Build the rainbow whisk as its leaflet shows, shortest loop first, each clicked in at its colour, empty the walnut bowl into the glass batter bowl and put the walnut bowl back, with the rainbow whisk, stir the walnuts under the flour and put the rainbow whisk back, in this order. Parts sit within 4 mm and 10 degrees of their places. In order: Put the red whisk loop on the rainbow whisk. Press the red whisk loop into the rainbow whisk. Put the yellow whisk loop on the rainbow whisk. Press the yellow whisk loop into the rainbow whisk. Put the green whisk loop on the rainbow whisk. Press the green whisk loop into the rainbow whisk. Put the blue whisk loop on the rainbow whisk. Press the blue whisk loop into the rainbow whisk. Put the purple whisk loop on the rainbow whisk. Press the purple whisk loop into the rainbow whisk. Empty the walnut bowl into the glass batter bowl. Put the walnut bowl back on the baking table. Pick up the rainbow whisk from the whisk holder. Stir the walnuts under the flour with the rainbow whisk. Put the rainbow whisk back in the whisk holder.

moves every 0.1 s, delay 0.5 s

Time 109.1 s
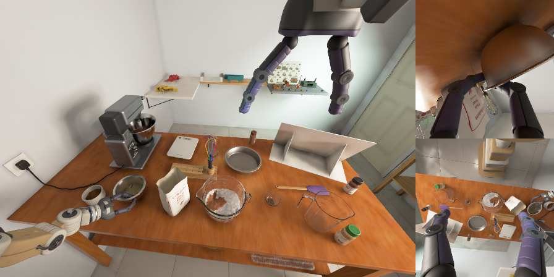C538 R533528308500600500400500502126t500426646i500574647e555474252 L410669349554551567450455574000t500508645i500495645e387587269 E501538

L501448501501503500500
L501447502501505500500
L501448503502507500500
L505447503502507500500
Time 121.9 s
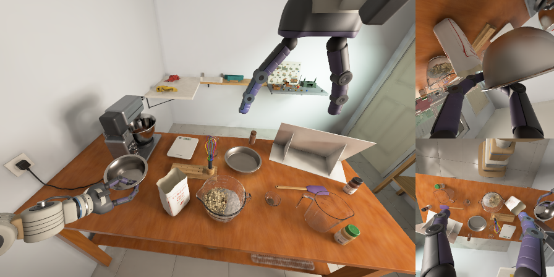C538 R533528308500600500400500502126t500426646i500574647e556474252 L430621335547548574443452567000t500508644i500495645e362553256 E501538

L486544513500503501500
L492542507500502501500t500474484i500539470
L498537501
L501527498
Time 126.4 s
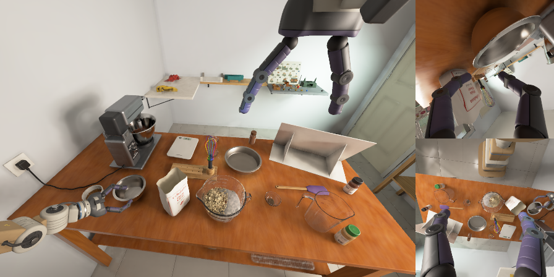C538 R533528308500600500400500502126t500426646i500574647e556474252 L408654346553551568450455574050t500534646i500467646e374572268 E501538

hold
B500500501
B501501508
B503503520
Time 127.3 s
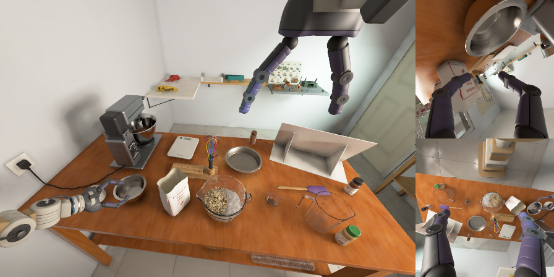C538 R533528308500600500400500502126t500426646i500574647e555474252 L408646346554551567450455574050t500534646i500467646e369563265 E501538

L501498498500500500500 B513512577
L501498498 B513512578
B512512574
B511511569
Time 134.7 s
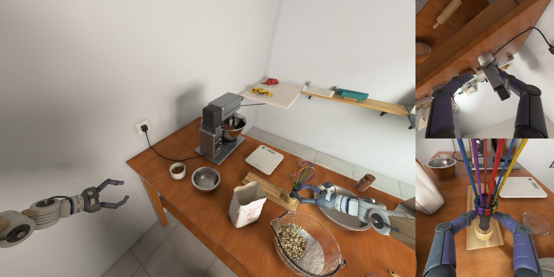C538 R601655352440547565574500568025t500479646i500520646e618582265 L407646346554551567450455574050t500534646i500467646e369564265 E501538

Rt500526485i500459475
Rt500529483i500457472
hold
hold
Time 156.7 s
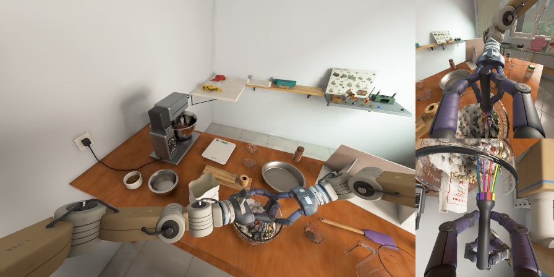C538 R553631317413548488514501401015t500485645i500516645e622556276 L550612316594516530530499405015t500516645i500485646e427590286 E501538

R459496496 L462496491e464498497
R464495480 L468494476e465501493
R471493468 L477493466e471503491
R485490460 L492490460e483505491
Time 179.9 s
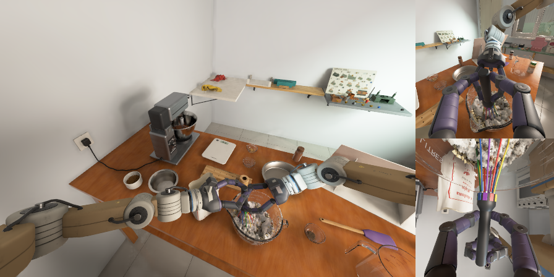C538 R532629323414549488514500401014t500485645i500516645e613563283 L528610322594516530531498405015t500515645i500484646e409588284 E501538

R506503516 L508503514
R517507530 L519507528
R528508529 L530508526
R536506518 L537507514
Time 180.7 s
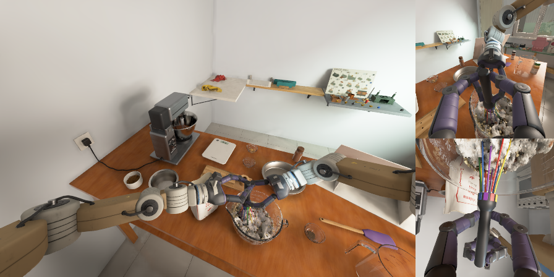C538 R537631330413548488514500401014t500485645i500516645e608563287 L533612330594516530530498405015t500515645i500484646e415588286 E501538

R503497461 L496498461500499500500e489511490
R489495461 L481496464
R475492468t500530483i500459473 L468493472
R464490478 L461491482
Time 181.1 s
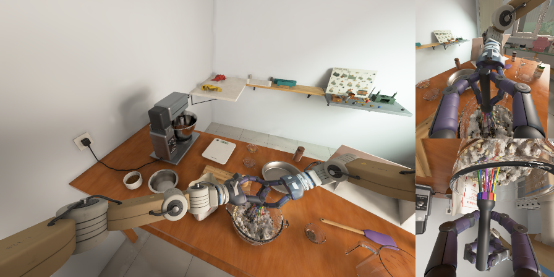C538 R551633328413548488514501401014t500485645i500516646e609562285 L549614327594516529530499405015t500516645i500484646e430589286 E501538

R457488494 L456489498
R456487510 L458488514e463484506
R463487527 L467487530e474479512
R475488539 L479488540e489479515
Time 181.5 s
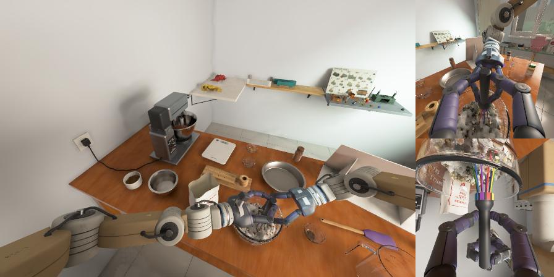C538 R550632314413549490513502401014t500484645i500515645e622561275 L547613312594516530531499405015t500516646i500485646e427594282 E501538

R495491544 L498492543e509483517
R513495543 L515495541
R529499533 L532499530
R540502519 L541503516
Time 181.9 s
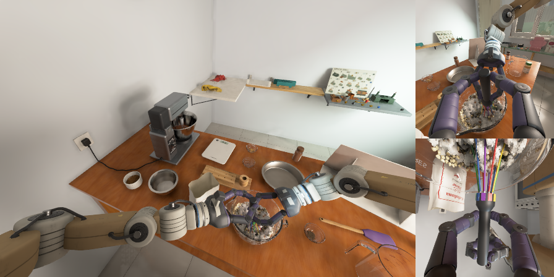C538 R536628315414549489514501401014t500485645i500515645e621562276 L531609314594516531531499405015t500516645i500485646e411592282 E501538

R543506499 L542507496
R541508483 L538509480e535508496
R529509469 L525510466e520511491
R516508461 L511509459e506515488
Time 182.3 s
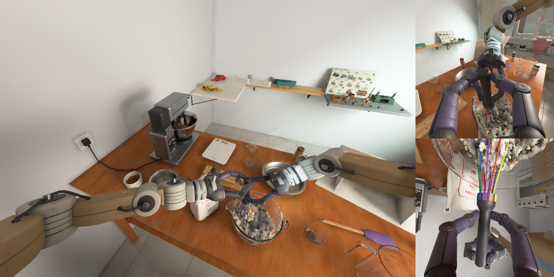C538 R537626331413549488514500401014t500485645i500515645e610561286 L532607331594516530531498405015t500516645i500485646e413585287 E501538

R500507459 L494507459e490515487
R486505461 L480506463
R473503469 L468503473
R465500481 L462501486
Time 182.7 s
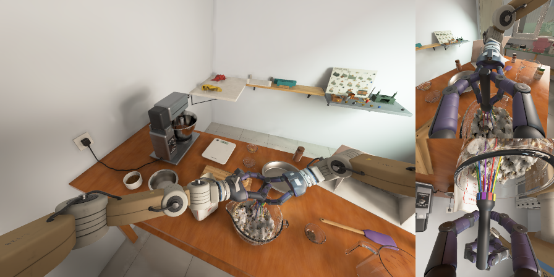C538 R552630329413548488514501401014t500484645i500515646e611560285 L550610328594516529530499405015t500516645i500485646e430587288 E501538

R461499496 L460499501
R460498510 L462498514e469489504
R466496524 L471496528e480484510
R477494534 L483494535e494484513
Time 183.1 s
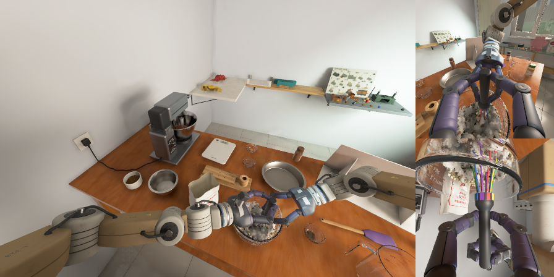C538 R550633314413549489513502401014t500484645i500515645e622561275 L547614312594516530530499405015t500516646i500485646e427593283 E501538

R493491539 L499491539e509485516
R508488539 L513488538e523486518
R524486533 L528486530e534488517
R535486522 L537486518e540491513
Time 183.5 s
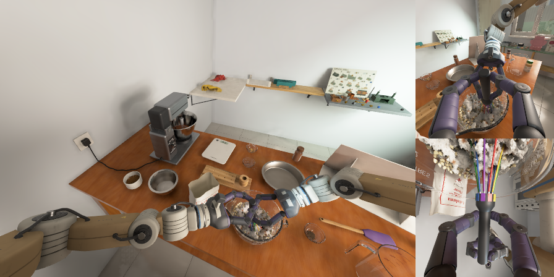C538 R537633316414549489514501401014t500485645i500515645e619564277 L531614315594516530531499405015t500516645i500485646e412592281 E501538

R542487504 L542488500e540496507
R543489487 L541490483e535501501
R533493469 L530494467e521507495
R519497458 L515498457e507512490
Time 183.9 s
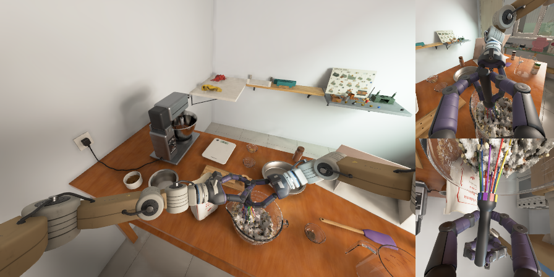C538 R538630330414549488514500401014t500485645i500516646e609563286 L533611330594516530530498405015t500515645i500484646e415587287 E501538

R501502454 L495503454e490516487
R483506457 L478507458e476516486
R468509469 L463510471e465512488
R460509483e493510504 L457510486e461505491
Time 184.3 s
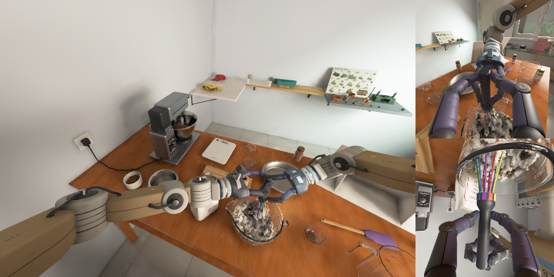C538 R553626329413548488514500401014t500485645i500516646e612558285 L550607329594516530530498405015t500516645i500485646e430585290 E501538

R457509500 L457510503e464498495
R460508514 L462508517
R469505526 L473506529
R478503532t500528485 L483503533
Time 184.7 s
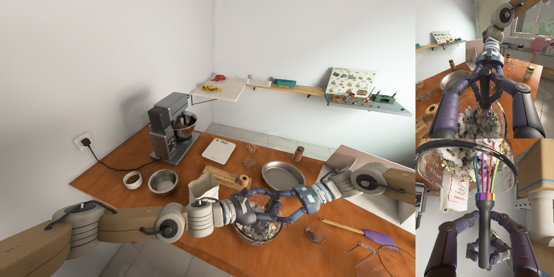C538 R551628313413549489513501401014t500485645i500515646e624558273 L547609312594516530531499405015t500516645i500485646e427591285 E501538

R487500524 L492500523
R492498511 L498499508
hold
hold
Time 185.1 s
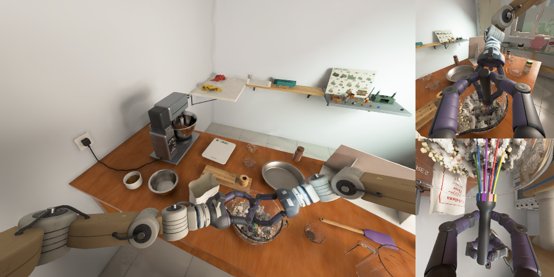C538 R537632315414549488514500401014t500485645i500516646e619562277 L532613314594516530531499405015t500515645i500484646e412591282 E501538

L499498498
hold
hold
R495498501
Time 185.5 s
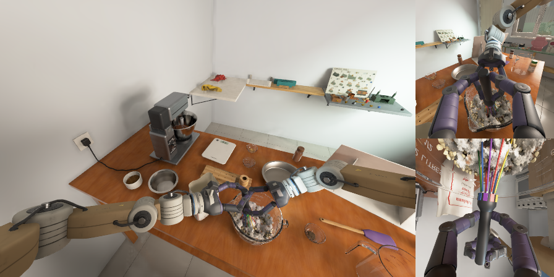C538 R534633322414549488514499401014t500486645i500516646e611564283 L529614322594516530531498405015t500515645i500484646e410589284 E501538

hold
hold
hold
hold
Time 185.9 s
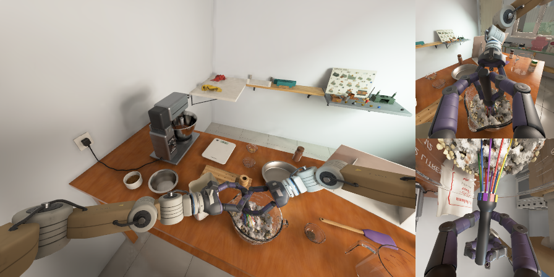C538 R534633323414549488514500401014t500486645i500516646e611564284 L529614323594516530531498405015t500515645i500484646e410589284 E501538

hold
hold
hold
hold
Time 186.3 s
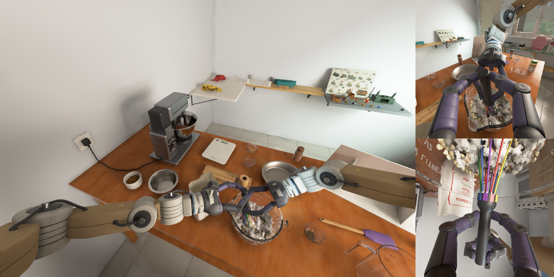C538 R534633322414549488513500401014t500486645i500516646e611564284 L529614322594516530531498405015t500515645i500484646e410589284 E501538

hold
hold
hold
hold
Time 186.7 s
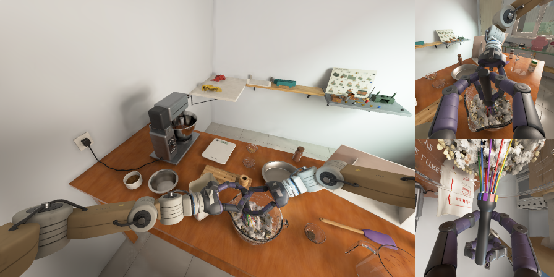C538 R534633322414549488513500401014t500486645i500516646e611564284 L529614322594516530531498405015t500515645i500484646e410589284 E501538

hold
hold
hold
hold
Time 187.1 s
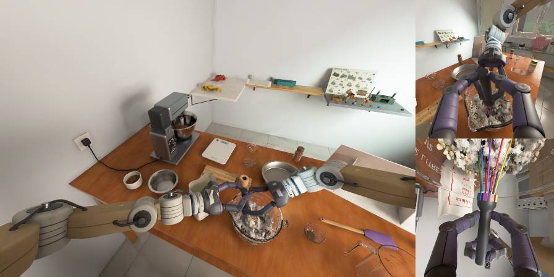C538 R534633323414549488513500401014t500486645i500516646e611564284 L529614322594516530531498405015t500515645i500484646e410589284 E501538

hold
hold
hold
R503498516 L508498513
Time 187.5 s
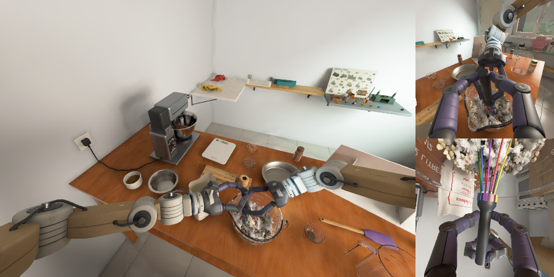C538 R534633323414549488513500401014t500486645i500516646e611564284 L529614322594516530531498405015t500515645i500484646e410589284 E501538

R512498529 L517498526
R524497530 L527497526e536493514
R533496520 L534497515e539494511
R538494504 L538494499
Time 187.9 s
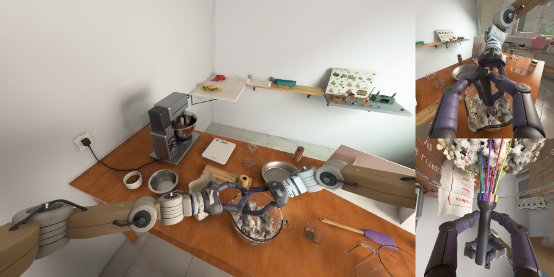C538 R534633323414549488513500401014t500486645i500516646e611564284 L529614322594516530531498405015t500515645i500484646e410589284 E501538

R539491489 L537492484
R532488473 L528489470
R521487463i500457471 L515488461
R505487457 L498488457e490507494
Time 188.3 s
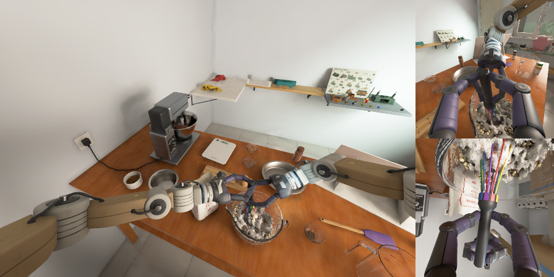C538 R541633331413548487514499401014t500486645i500517646e606563287 L537614331594516530530498405015t500515645i500484646e419587287 E501538

R488487457 L482488458e477506495
R471489465 L466490468e465504495
R459492478 L456493481e458501494
R454497498 L453498500e458494497
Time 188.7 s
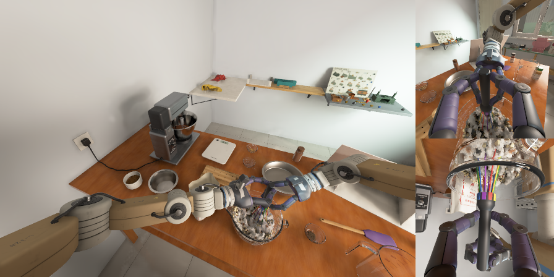C538 R554630325413548489513501401014t500485645i500516646e614560282 L551611324594516530530499405015t500515645i500484646e431588287 E501538

R455501515 L456502517
R467505531 L469506532
R480508541 L483508541
R499509542 L501510542
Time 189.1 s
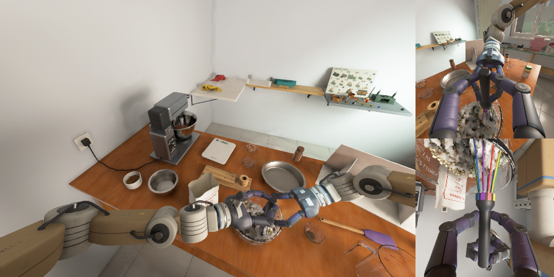C538 R547626311414549489513502401014t500485645i500515646e626557272 L543607309594516530531499405015t500515645i500484646e423591285 E501538

R514509538 L517509537e529494513
R527507529 L530508526e540497512
R535505517 L536506512e543500507
R539503502 L538504496
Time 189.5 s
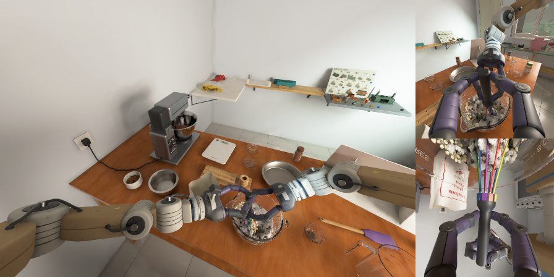C538 R534628318414549488514500401014t500485645i500516646e618561279 L529609318594516530531499405015t500515645i500484646e409588284 E501538

R538501488 L535502483
R530499474 L525501471
R519498465 L512499464
R504497461 L495498461e488509493
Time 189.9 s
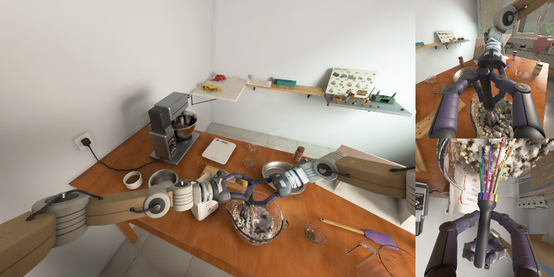C538 R541632331413548487514499401014t500485645i500516646e607562287 L537613331594516530530498405015t500515645i500484646e419586288 E501538

R489495461 L481496463
R475493468 L468494472
R464490478 L460491483
R457488494 L456489498
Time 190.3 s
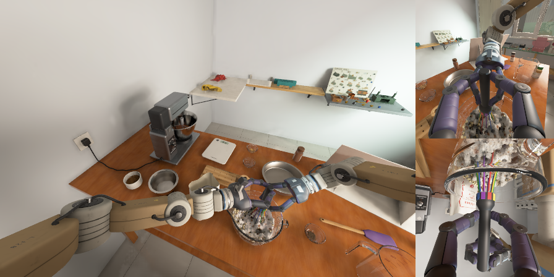C538 R553633325413548489514501401014t500485645i500515646e613561283 L551614324594516530530499405015t500516645i500485646e432589287 E501538

R457487510e481501521 L458488513e464483505
R465487527 L468488529
R477489539 L480489539
R494491545 L498492544
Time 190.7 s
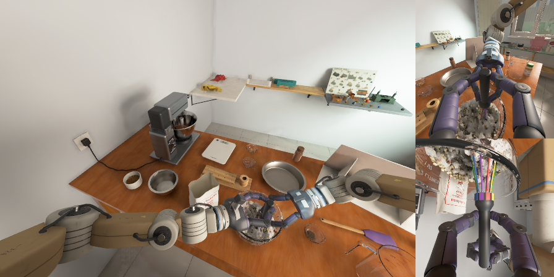C538 R547631312414549490513502401014t500484645i500514646e623560274 L543612310594516530531499405015t500516645i500485646e423592284 E501538

R512494544 L515495542
R529499533 L531499530e540493515
R540502518 L540503514e546498510
R544506499 L543507496e544505502
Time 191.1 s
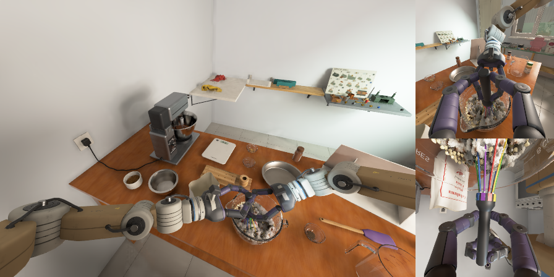C538 R534627318414549488514500401014t500484645i500515646e618560280 L529608318594516530531499405015t500516645i500484646e409587285 E501538

R540508483 L538509480e536510494
R529509469 L526510466e521513490
R516508461 L511510459
R500507458 L493508459
